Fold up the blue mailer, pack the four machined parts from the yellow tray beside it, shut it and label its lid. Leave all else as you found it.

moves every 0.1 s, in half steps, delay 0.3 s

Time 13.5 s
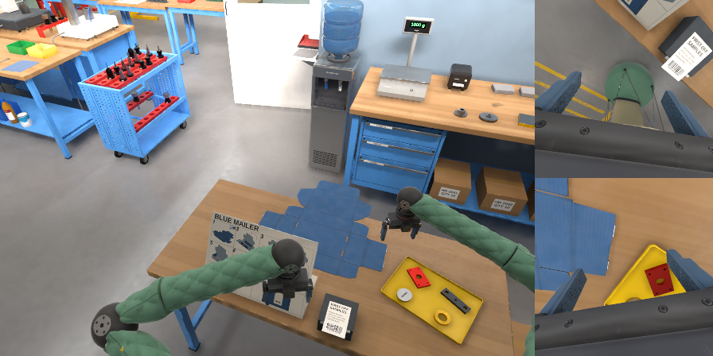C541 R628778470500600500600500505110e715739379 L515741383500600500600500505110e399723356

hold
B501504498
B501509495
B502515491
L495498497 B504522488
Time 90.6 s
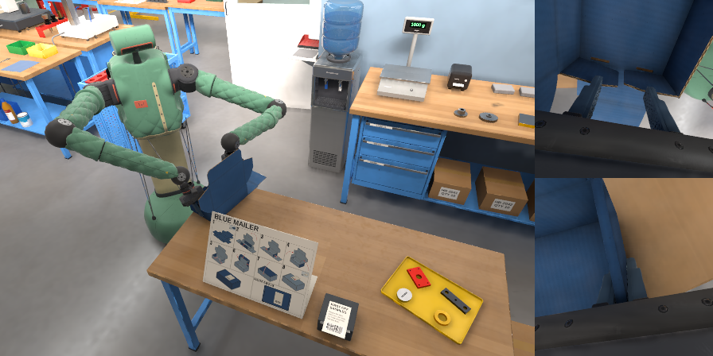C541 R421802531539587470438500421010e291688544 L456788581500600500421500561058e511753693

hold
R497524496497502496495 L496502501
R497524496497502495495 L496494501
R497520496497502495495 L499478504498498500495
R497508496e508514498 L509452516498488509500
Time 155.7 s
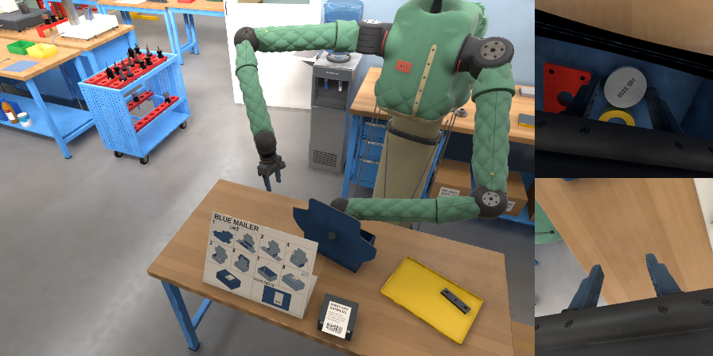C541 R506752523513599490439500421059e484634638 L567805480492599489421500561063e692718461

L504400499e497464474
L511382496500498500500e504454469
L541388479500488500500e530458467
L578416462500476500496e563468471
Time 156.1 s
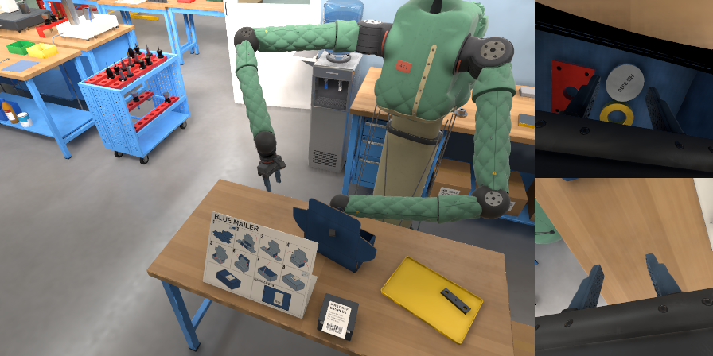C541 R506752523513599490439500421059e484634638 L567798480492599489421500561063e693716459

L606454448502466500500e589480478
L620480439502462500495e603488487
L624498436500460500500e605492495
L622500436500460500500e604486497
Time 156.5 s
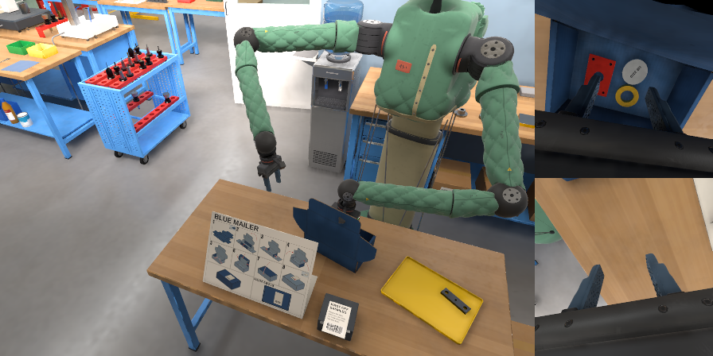C541 R506752523513599490439500421059e484634638 L575777475492599488416500554063e702707452

L620498439500462500500
L626498436500460498496
L624498438500460498500e600478508
L628500435500458500500e600468508
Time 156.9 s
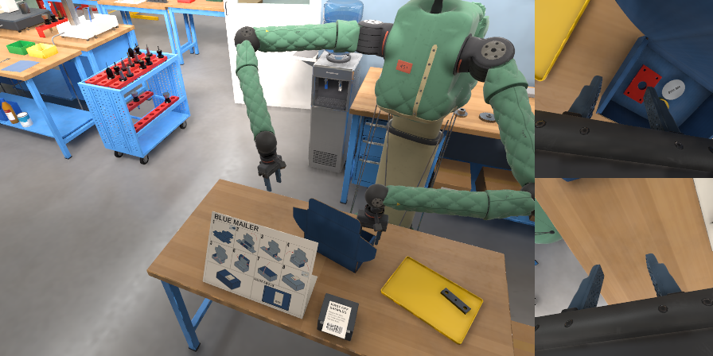C541 R507752523513599490439500421059e484634638 L599775462495599487404499528058e726704450

L622500436500460500500
L623500432500460500496
L620502428500460500500
L620504427500460500500e573464516
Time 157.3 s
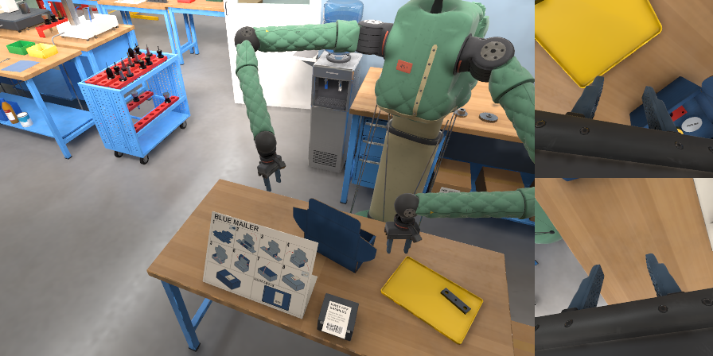C541 R506752523513599490439500421059e484634638 L625775449500599486400500499054e750698451

L615508423500460500500e564462513
L610510420500460500496
L595528425500464500500
L577544435500470500500
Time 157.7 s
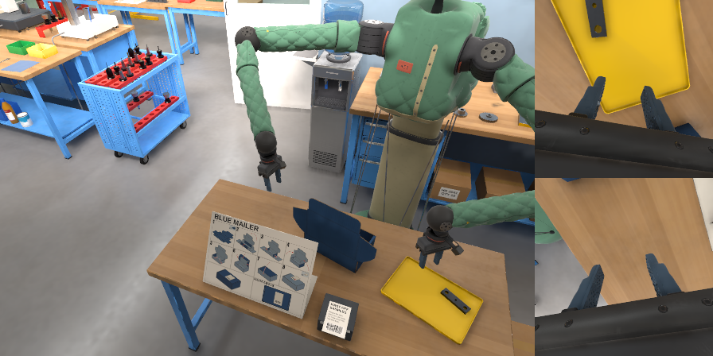C541 R507752523513599490439500421059e484634638 L650776434504599487404500471050e770690455

L545556462500482498500
L518552486
L500534502
hold
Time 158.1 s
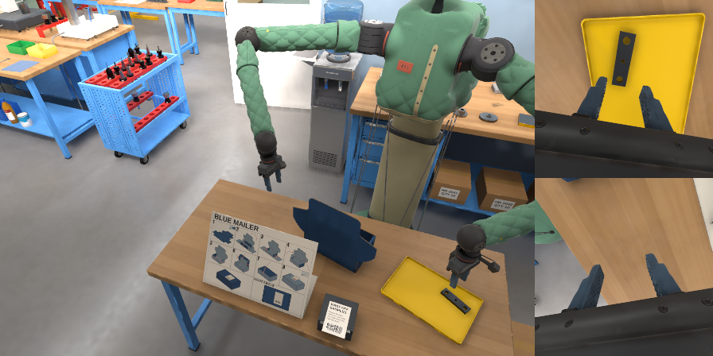C541 R507752523513599490439500421059e484634638 L670782418507599489415500447046e781685459

hold
hold
hold
hold
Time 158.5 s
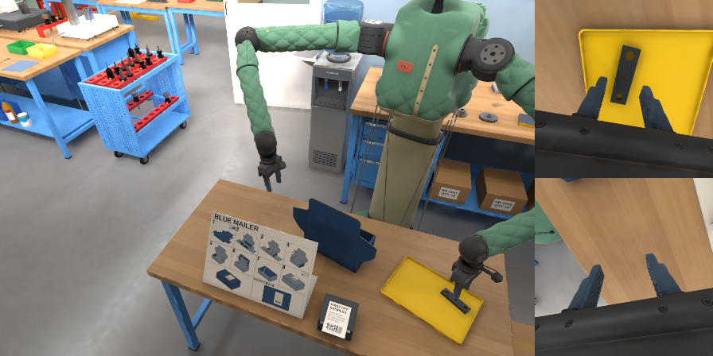C541 R507752523513599491439500421059e484634638 L672790416508599489417500444046e780688459

L498498502
hold
L498496502
hold
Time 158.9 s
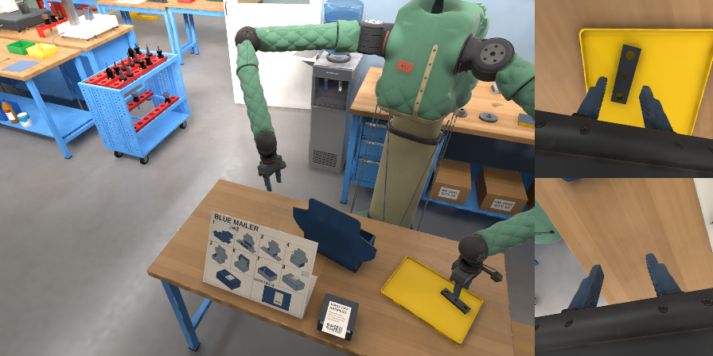C541 R507752523513599490439500421059e484634638 L672790416508599488417500445046e780688459

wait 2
L500514502
L498532502e477518497
L498546502
L498548500
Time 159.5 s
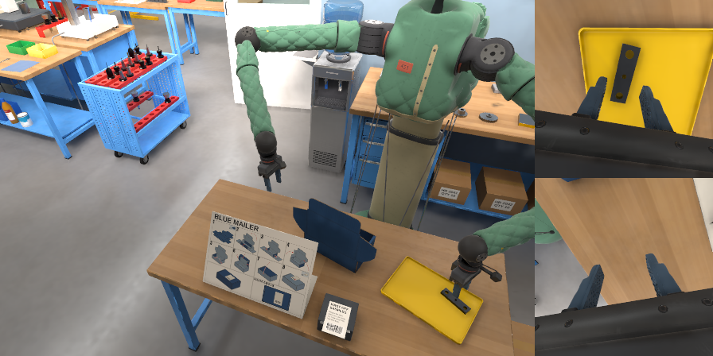C541 R507752523513599491439500421059e484634638 L671790416508599488417500445046e780688459

L500544502
L500532502
L500520502
L500512502
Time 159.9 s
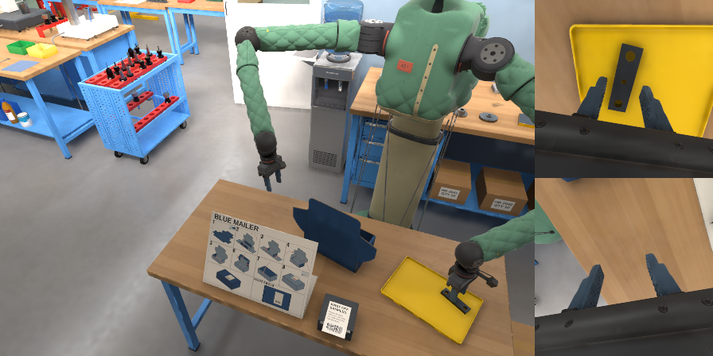C541 R507752523513599491439500421059e484634638 L671799416508599489417500445046e777692460

hold
hold
L500498502500500500460
L500498502500500500460
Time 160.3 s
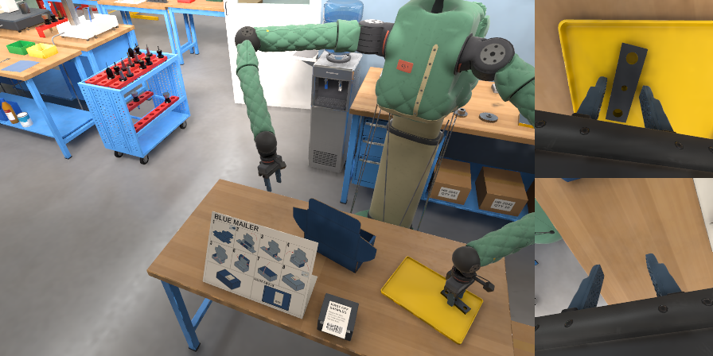C541 R507752523513599491439500421059e484634638 L671804416508599488417500445046e775695460

L500498502500500500460
L500496502
L500496502500500500470
hold
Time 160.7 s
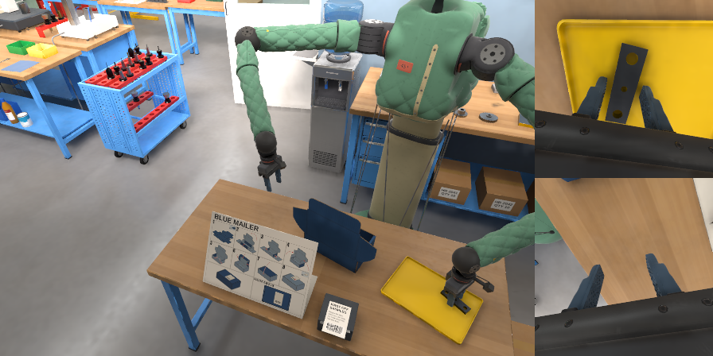C541 R507752523513599491439500421059e484634638 L671805416508599489417500445036e775695460

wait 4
L501466504
L496436509500502500500
L475416528498510500500e499476486
L450418553500518500500e484486483
L425434574500526500500e466504482
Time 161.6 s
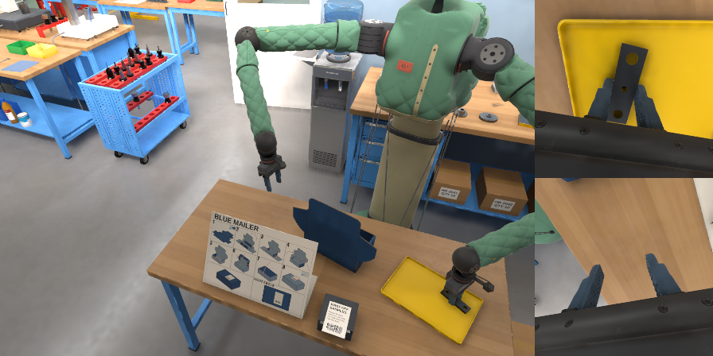C541 R507752523513599491439500421059e484634638 L671803416508599489417500445030e776694460

L412456589500530500500
L407472596500534500500
L407474596500534500500
L405472597500534500500e423534483
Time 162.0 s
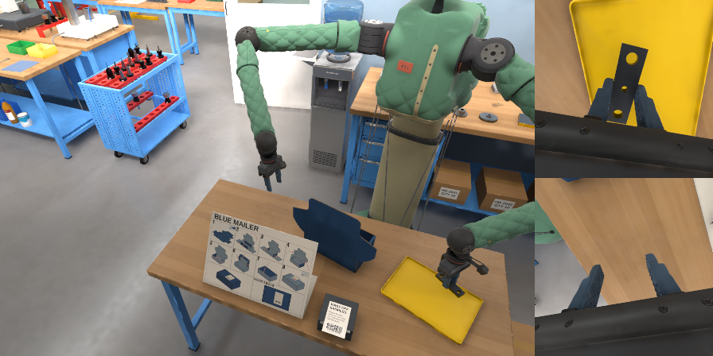C541 R507752523513599491439500421059e484634638 L662787425506599487411500455030e775690458

L405472597500534500500e417532482
L409472594500532500500e413534485
L407472596500534500500e408538488
L405472595500534500500e400534488
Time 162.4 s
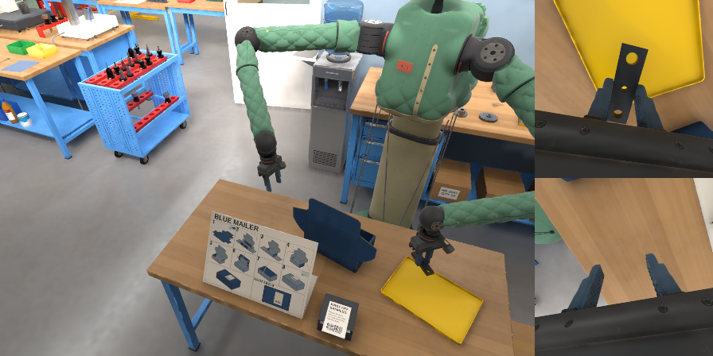C541 R507752523513599491439500421059e484634638 L642782446503599486402500478030e763696455

L404476591500534500500e394532491
L397476586502534500500e384530493
L394480579502534500500e379528496
L388482570500534502500e373522499
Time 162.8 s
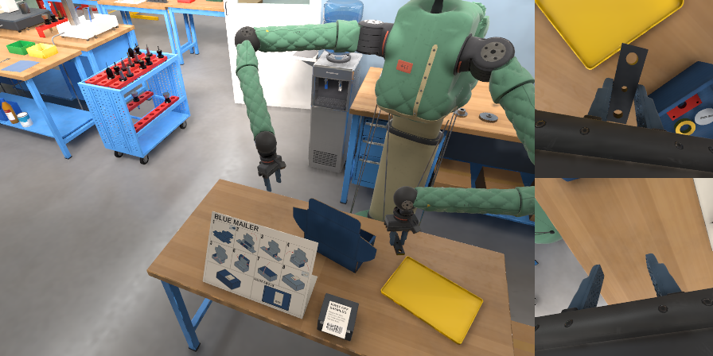C541 R507752523513599490439500421059e484634638 L623777465500599485400500502030e746703453

L383486565500536502500e368518504
L380486553500536502500e367510507
L381490545500534500500e368504513
L373496536498534502500e365502517
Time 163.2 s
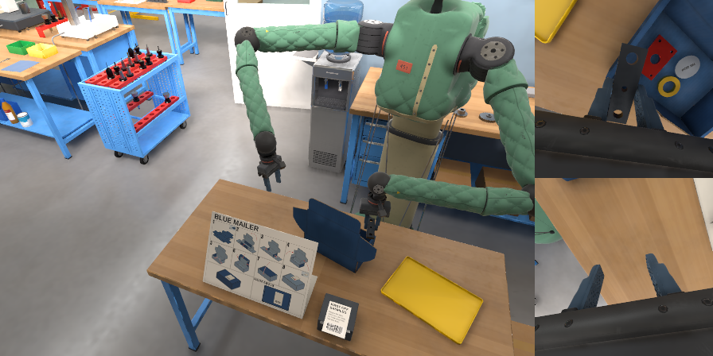C541 R506752523513599490439500421059e484634638 L600774482497599487404500527030e723708452

L381510528498532502500e378502523
L410550520500524502500e406516531
L443588512500514500500e439532539
L478612504500506502500e469542539
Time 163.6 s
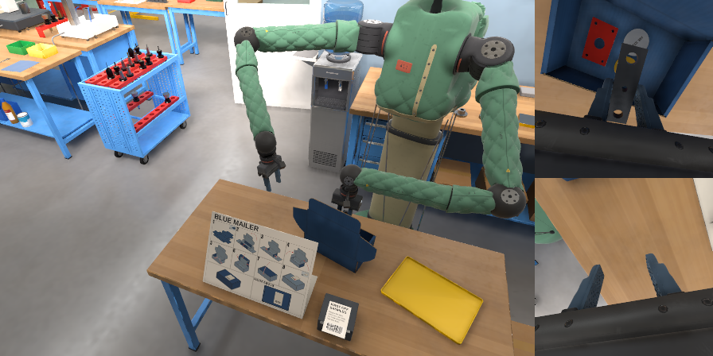C541 R506752523513599490439500421059e484634638 L574773492493599488414500550030e696709454

L498610502e485544536
L508588498e491534528
L508560498
L504532499
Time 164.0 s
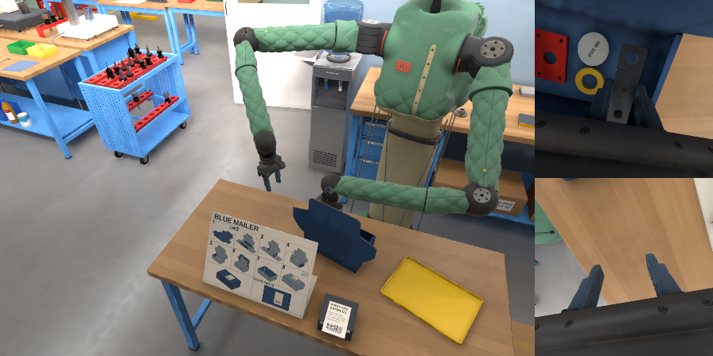C541 R506752523513599490439500421059e484634638 L559789495492599489421500561030e683715461

L504518499500500500511
hold
L504500499
hold
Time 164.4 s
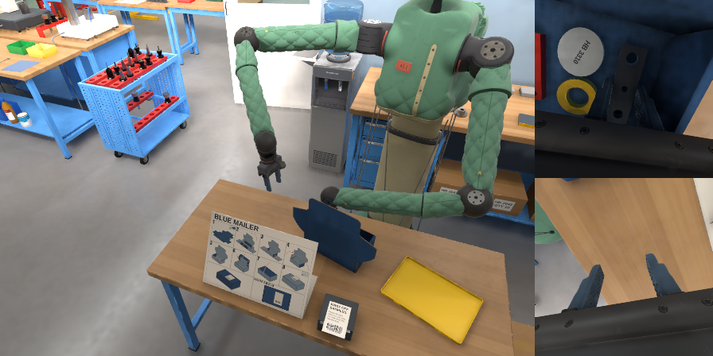C541 R507752523513599490439500421059e484634638 L559803495491599489421500561030e683720465

hold
hold
hold
hold
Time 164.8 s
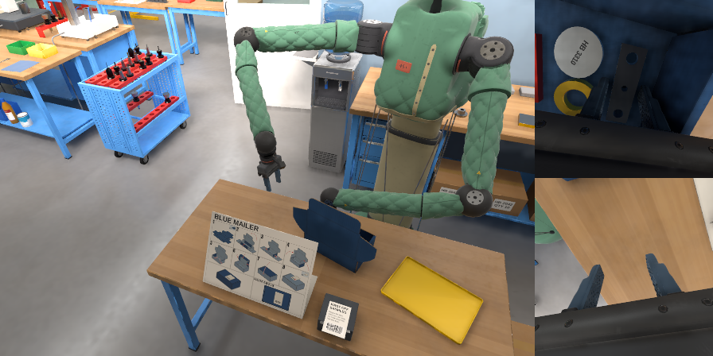C541 R506752523513599490439500421059e484634638 L559805495491599489421500561041e683720465

hold
L504496501
L506496499
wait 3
L502468502
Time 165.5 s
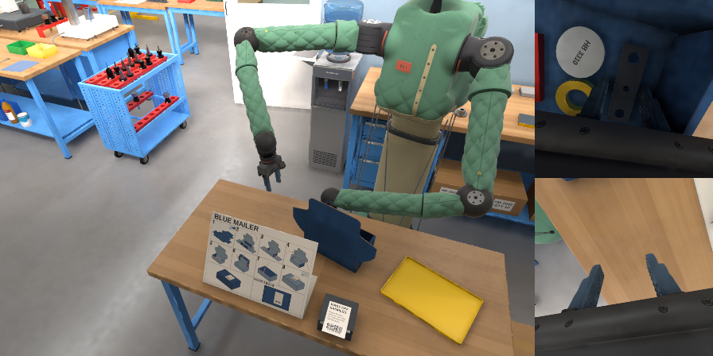C541 R506752523513599490439500421059e484634638 L560805494491599489421500561041e683720465

L502436502
L502404502e491466475
L508386500500504500500e494456469
L527374492500514500500e514446458
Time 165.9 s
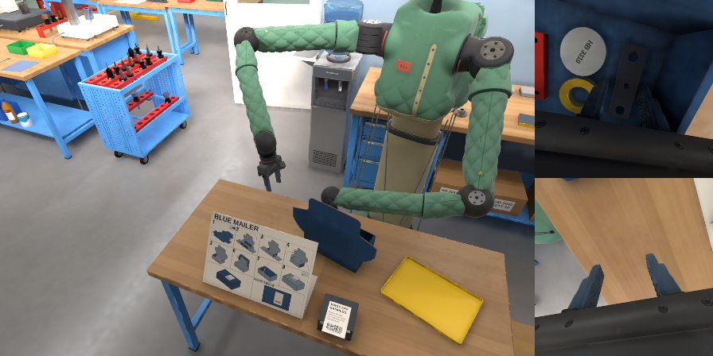C541 R506752523513599490439500421059e484634638 L560800494491599489421500561041e683720465

L553386487500524498504e537444454
L581404479500538500500e565440450
R507494496 L603418473500548500506e591436447
R522486477 L614432470500554500500e605436452
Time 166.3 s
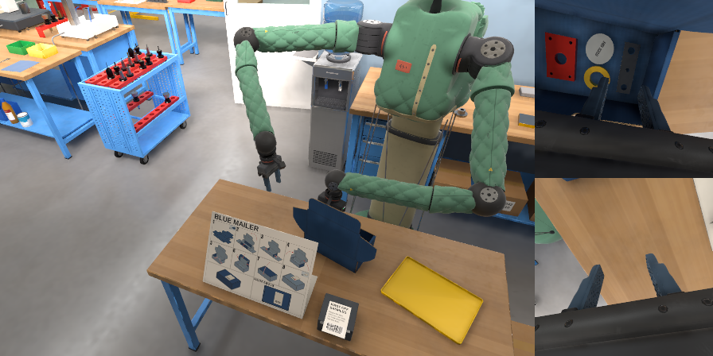C541 R506752523513599490439500421059e484634638 L563778494490599489425500566041e686711457

R540476455 L614436469498556500503e608434460
R559464427 L612436461498562500500e611428465
R571458410498500502500 L606438452500566498504e610424471
R578460402 L588440433500572498500e600422478
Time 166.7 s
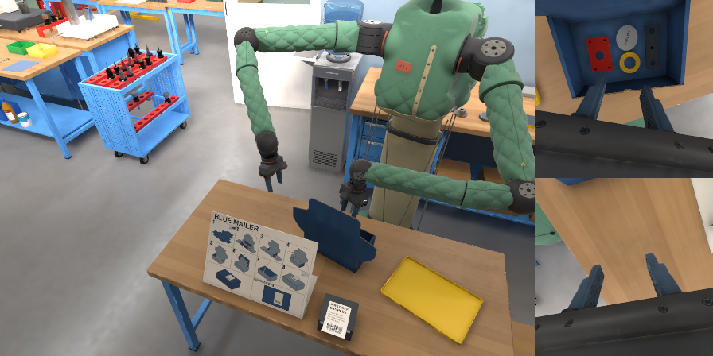C541 R509751520513599490439500421059e484634636 L583762488487599492451500587050e705698447

R573468408 L562446416500574500503e576428484
R560490426498500500500 L526460397500576500500e542438485
R541508453 L491472387500574500500
R518512480 L465482389498566500500
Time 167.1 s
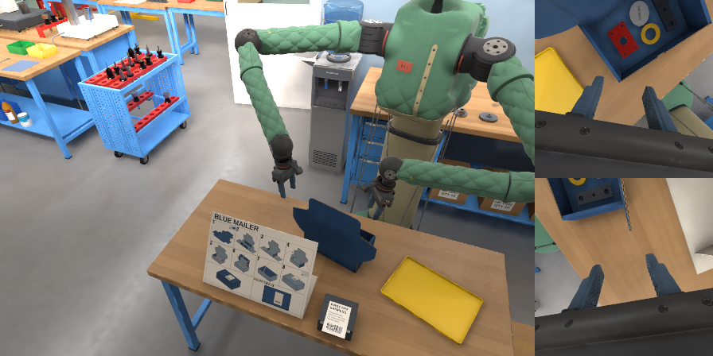C541 R523743502512599490439499421059e486630619 L603749477484599498498501600057e728682440

L454488403498554500503
R499498504 L456492423498542500500
L467494448498528500500
L484498473498514500500
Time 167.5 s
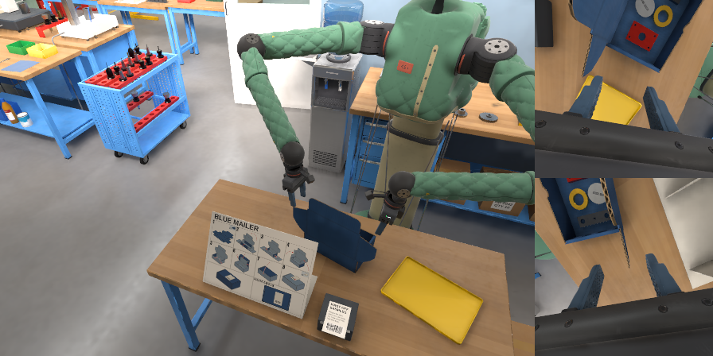C541 R530744492511599490439499421059e489631606 L600745453485599506546501589060e734671438

hold
hold
hold
L500498502
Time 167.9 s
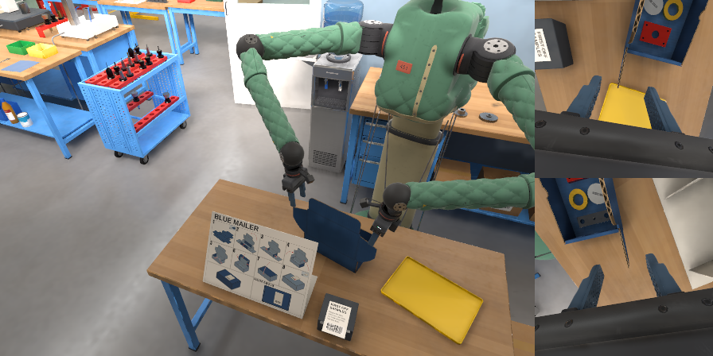C541 R530744492512599489439498421059e489631606 L594744443486599508561502579060e728670437

hold
R499498504 L498498502
R497500505 L496498503
R497498505
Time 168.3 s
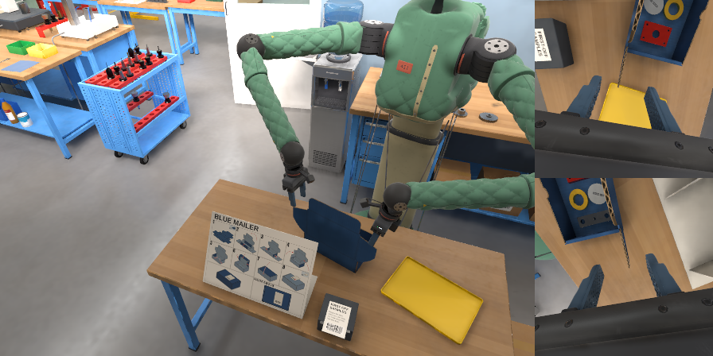C541 R530744492512599489439498421059e489631606 L594744443486599508561502580060e728670437

hold
hold
L503496504500502500500
R502500502 L500500502e484500499
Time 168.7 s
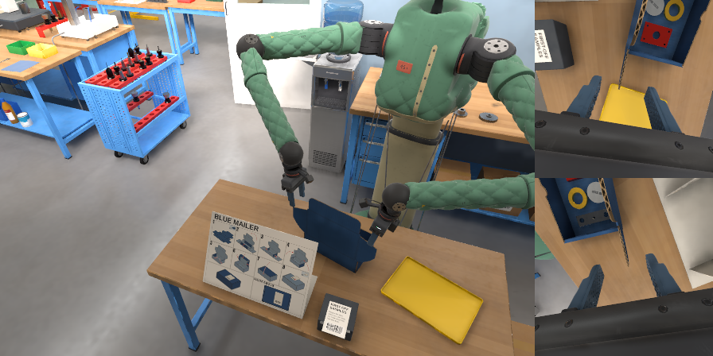C541 R529745493512599489439498421059e489632607 L594745443486599508561502580060e727670437

R504516501 L498516502e478506500
R508536500500502500492 L495536505500500500490
R510552498 L495550507
R509554496500500500487e511536463 L495552505500500500485
R507546496 L495546505
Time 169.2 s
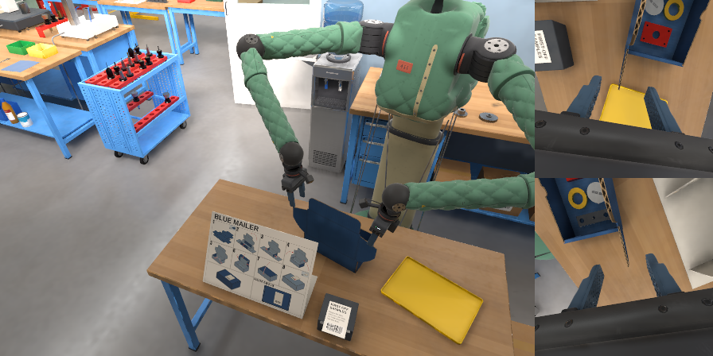C541 R530746492512599489439498421059e489632606 L593746443486599508561502579060e726670436

R506532499498500500470 L495534505498500500470
R504516501 L499518504
L501504504500500500500
hold
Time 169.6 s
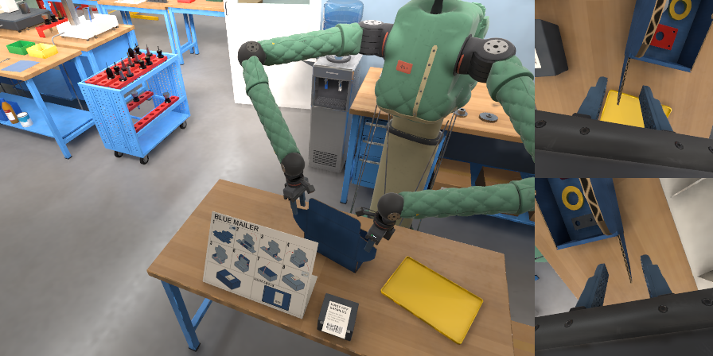C541 R531757491512599490439499421046e490638601 L592757444486599508561502579045e724676438

R500496502500500502485 L502496502500500500485
hold
R500498502500502500500 L500496502500498500500
R505498505500514500500 L503496505500486500500
